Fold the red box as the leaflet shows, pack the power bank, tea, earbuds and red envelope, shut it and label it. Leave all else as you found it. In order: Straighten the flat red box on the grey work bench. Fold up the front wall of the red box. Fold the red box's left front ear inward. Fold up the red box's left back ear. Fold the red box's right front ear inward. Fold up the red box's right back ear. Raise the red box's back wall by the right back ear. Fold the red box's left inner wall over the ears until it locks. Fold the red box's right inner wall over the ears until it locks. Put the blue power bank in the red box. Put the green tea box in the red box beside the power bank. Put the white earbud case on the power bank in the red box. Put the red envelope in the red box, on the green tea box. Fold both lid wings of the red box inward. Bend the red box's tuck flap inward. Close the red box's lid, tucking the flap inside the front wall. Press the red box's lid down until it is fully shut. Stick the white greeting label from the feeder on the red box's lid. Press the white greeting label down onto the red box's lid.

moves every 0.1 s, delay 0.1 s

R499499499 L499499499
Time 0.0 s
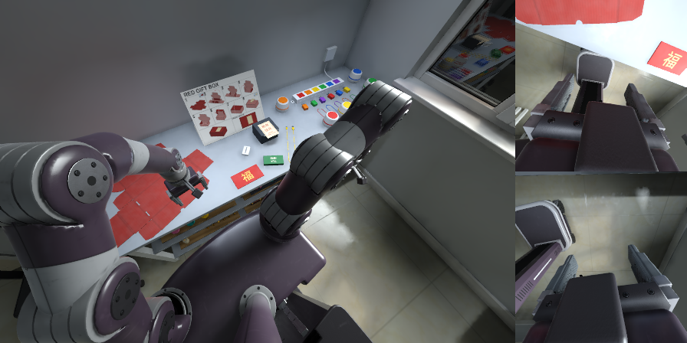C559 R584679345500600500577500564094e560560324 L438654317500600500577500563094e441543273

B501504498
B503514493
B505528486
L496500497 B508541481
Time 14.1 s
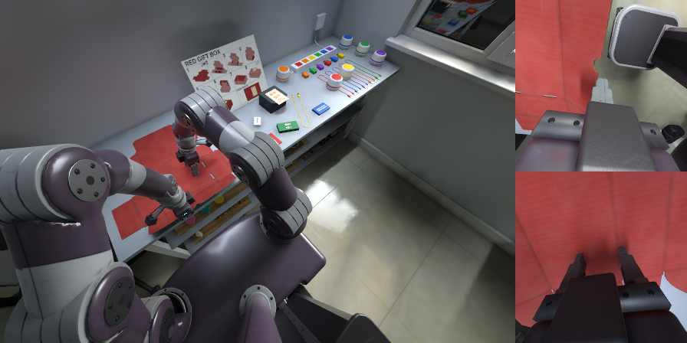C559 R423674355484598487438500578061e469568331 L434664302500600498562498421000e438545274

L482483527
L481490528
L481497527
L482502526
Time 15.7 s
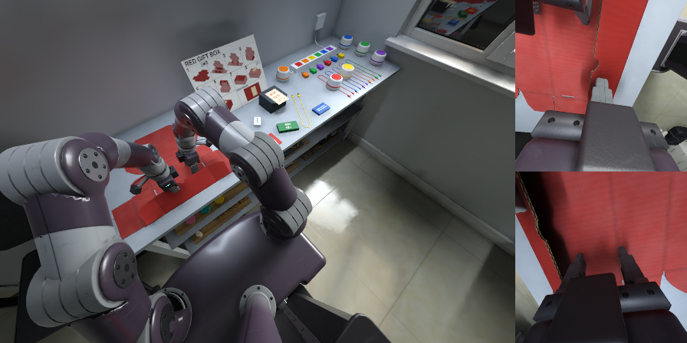C559 R423674355484598487438500578061e469568331 L416663326500600499562499421000e428554284

hold
hold
L509490489
L518479474500501500500
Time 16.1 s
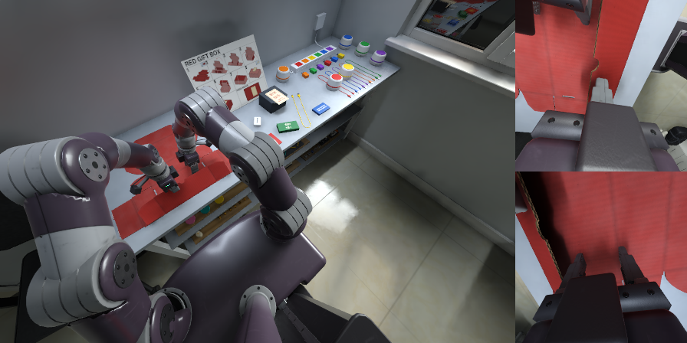C559 R423674355484598487438500578061e469568331 L416663326500600499562499421000e428554284

L522486457
L518499444500500500530
L504505438
L490506437500500500540
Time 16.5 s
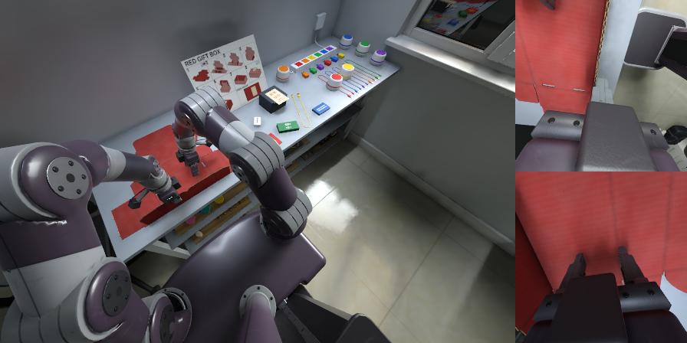C559 R423674355484598487438500578061e469568331 L424658309500600500561500421005e433544272

L479510447504500500540
L471514460508500500500
L466519470507500501500
L465522477505499501500
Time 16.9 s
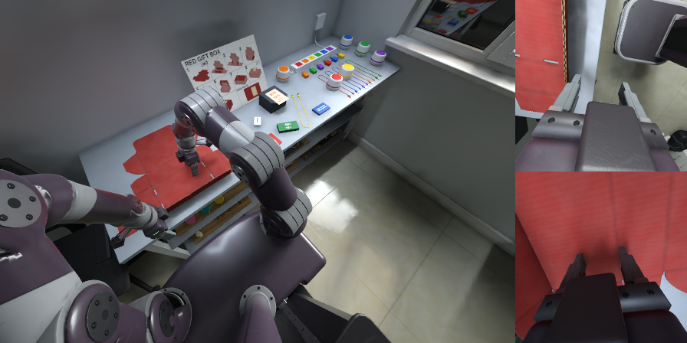C559 R424674355484598487438500578061e469568331 L416663287500600508561506421070e427541261

L472518493
L480508510500500501500
L486502522
L490501525
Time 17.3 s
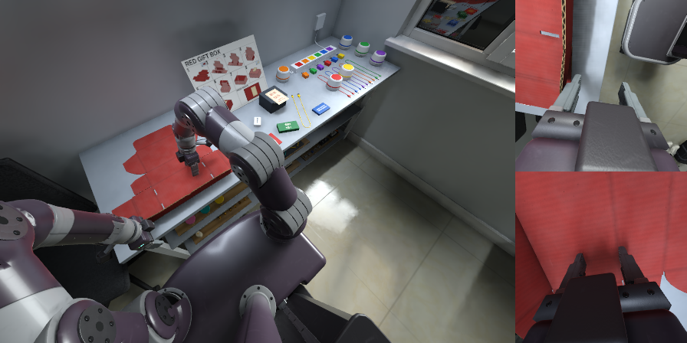C559 R424674355484598487438500578061e470568332 L404669284500599512562510422070e420547258

L495500527499500500500
L501500529498500498500
L511498530495501497500
L520496528494501496500
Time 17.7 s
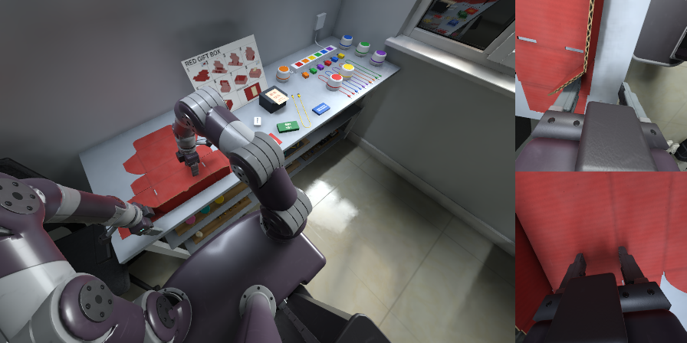C559 R424674355484598487438500578061e470568331 L402669295501599510562507422070e417549267

L527494523496500496500
L529492519499500498460
L519492515500501499460
L505494512500500499460
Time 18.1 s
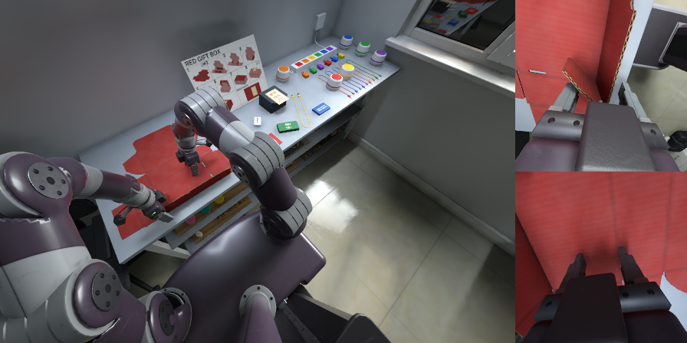C559 R424674355484598487438500578061e470568331 L412667305505600504562500421063e423549273

L497497509501500500490
L497499505501500500490
hold
L500500501500500500540
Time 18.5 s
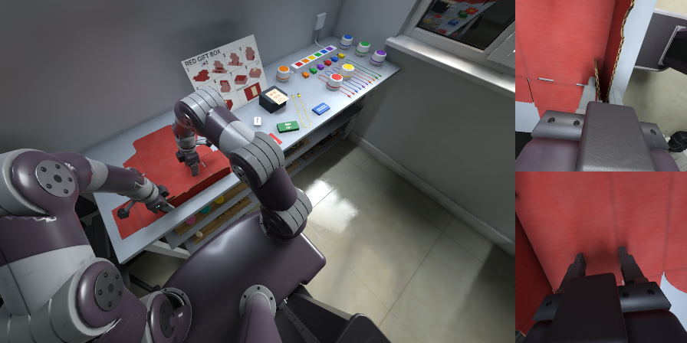C559 R424674355484598487438500578061e470568331 L413665309505600504561500421014e424549274

L499499499500500500540
L498498496500500500540
L486498486500500500514
L472498477
